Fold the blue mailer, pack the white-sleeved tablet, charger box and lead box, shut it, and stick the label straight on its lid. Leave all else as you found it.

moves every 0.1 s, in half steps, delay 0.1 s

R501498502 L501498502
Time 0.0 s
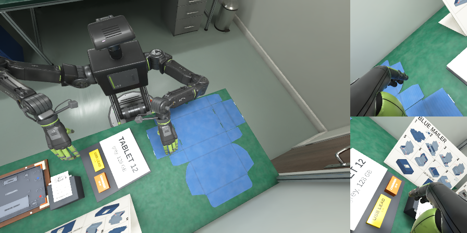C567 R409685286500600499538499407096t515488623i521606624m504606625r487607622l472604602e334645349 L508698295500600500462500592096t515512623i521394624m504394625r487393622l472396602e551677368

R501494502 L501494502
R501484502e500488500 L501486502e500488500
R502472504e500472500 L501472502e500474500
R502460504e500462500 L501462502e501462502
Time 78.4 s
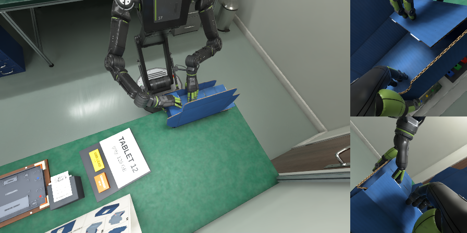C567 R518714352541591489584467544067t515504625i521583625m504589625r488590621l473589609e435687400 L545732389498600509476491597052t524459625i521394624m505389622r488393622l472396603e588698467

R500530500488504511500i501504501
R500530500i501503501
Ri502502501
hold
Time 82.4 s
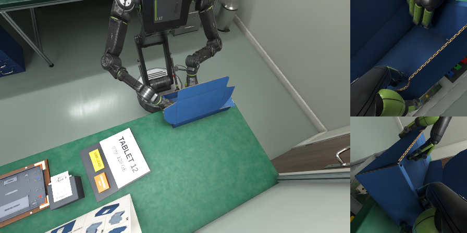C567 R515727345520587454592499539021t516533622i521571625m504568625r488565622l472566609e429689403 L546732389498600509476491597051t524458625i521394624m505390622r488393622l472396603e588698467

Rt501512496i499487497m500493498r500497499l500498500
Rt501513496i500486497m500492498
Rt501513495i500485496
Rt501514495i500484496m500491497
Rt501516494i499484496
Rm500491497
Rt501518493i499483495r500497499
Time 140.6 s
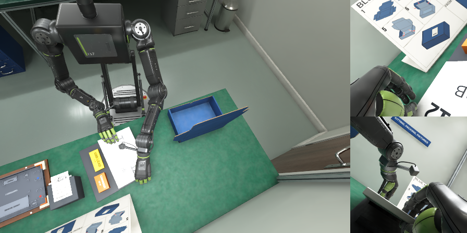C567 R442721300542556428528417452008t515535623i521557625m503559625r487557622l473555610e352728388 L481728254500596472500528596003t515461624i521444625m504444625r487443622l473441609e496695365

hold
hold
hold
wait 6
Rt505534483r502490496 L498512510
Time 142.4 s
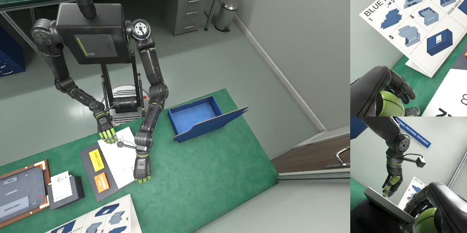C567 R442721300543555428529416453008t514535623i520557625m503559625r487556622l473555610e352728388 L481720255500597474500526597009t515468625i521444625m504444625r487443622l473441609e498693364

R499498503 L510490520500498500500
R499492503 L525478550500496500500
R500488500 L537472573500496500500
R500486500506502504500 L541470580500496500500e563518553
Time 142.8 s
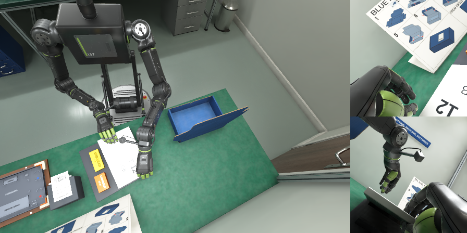C567 R442720300542555428529417453008t514535623i520557625m503558625r487556622l473555610e351728388 L484717262501597474498526596005t515463625i521444625m504444625r487443622l473441609e502695368

R500484500t504534484i500478490r502490495 L541470580500496500500
R498486501507502501500 L540470578502496499500
R498486501 L539470577503496501500
R498484501 L539470577501496502500
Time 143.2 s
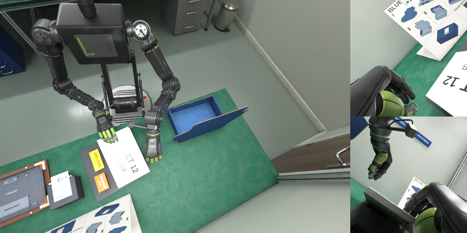C567 R442718300542557429529418451008t515535623i521557625m503558625r488556622l473555610e350726384 L493711279502596474495526596005t515463625i521444625m504444625r487443622l473441609e515699380

R498484501 L540470578500496500500
R498484501 L540470578502496499500
R501470497506500504500 L534472568
R504444489515500508500 L523476545503504501500
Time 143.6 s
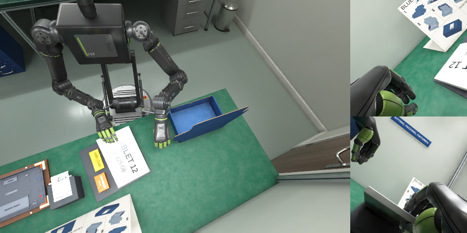C567 R443715299541558430530419450007t515535623i521556625m503557625r488555621l473555610e350725382 L503704296503596474491527596005t515463625i521444625m504444625r487443622l473441609e526699393

R507428483519502511500 L515480529503510501500
R509426482520500512500 L512482523504512498500
R509424482522500511500 L513482525504512498500
R511424481522500513500e532440417 L514480527503510501500
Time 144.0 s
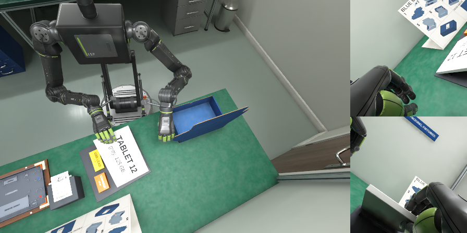C567 R445701295536570439536429439006t515535623i521556625m503556624r488554621l473555610e351717366 L506701302501597476498524597005t515463625i521444625m504444625r487443622l473441609e532696399

R511424478522500513500e540434419 L512480528501510502500
R512428476524500512500e542428427 L511482526502510499500
R512430476525500514500e536410426 L511482526502510499500
R513426473523502515500e537402432 L513480525503510501500
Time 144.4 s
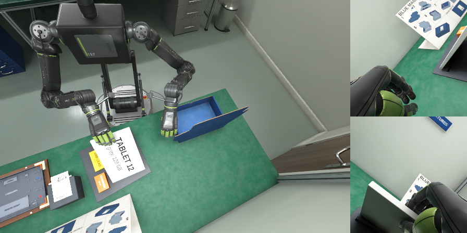C567 R448686291528584453543445428005t516535623i521556625m503555624r488553621l473555610e359703349 L509697308499597477506523597005t515463625i521444625m504444625r487443622l473441609e536692404

R511422474522502513500e547408447 L514482527503510501500
R511422481522500511500e548418462 L512482528502510499500
R505424488519500511500e544424471 L511482526502512499500
R502420495513500509500t500532484i498476488m502492496r500495497e532420475 L513480525502512499500
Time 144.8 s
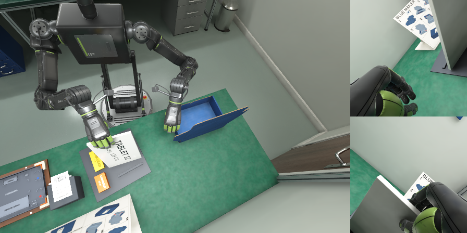C567 R451671286518593469548464420004t517537623i521558626m503555624r488552620l473555610e369683336 L512694313497598478514522597005t515463625i521444625m504444625r487443622l473441609e540688409

R499436498509500504500e516438483 L508484521502508499500
R496466500e505470493
Re499492498
hold
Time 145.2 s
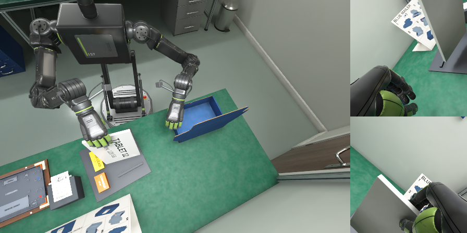C567 R451661286515596475549471418004t517537623i521558626m505555624r488552620l473555610e373671333 L514691317496598480518521596005t515463625i521444625m504444625r487443622l473441609e542685412

Rt499530484i498475487r501496498
hold
hold
hold
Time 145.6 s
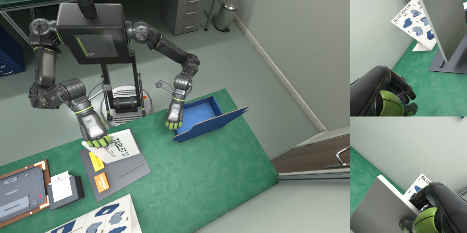C567 R451662286515596475549471418004t517537623i522557626m505555624r488552620l473555610e373670333 L514692316496598480518521596005t515463625i521444625m504444625r487443622l473441609e542685412

hold
R496492502 L499496503
R496484502t498530485e502486499 L499486503e500490500
R497468504e502472499 L497472504e500474500
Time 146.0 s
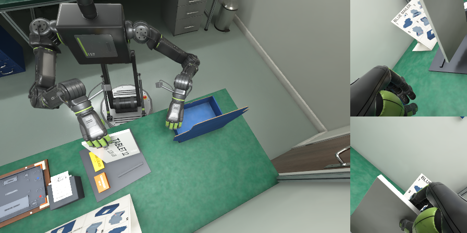C567 R451661286515596475549471418004t517537623i522557626m505555624r488552620l473555610e373670333 L514691316496598480518521596005t515463625i521444625m504444625r487443622l473441609e542685412

R496454502e504458498 L496456502e502460499
R496444502e506452499 L496448502e500456496
R496444505e506450499 L496448502e500456496
R497448504e504452498 L496452502e498458496
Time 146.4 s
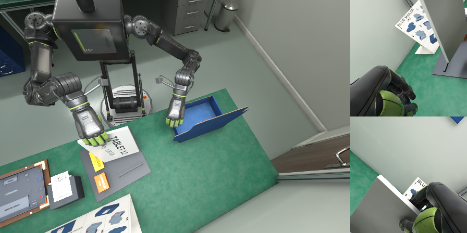C567 R451652286515596475549471418004t517537623i522557625m505555624r488552620l473555610e373663332 L514682316497598480518521596005t515463625i521444625m504444625r487443622l473441609e542677412

R497454504e502456499 L497456504e499460498
R497454504e502458499 L497458504e500462500
R496464502e501464502 L497466504e498466501
R496478502e501478502 L496482502e497478504
